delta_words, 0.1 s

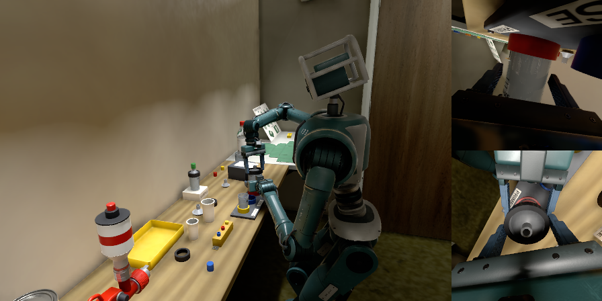R 120 470 1291, 5 99 -10, -90 0 -44, 76. L 120 537 1287, -14 23 96, -99 0 -15, 83. Base. Camera 606, -1 28 96, 100 5 0

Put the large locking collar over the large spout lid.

R down 2 tipaway 4 tipleft 2 close 3 L right 0 B500500500
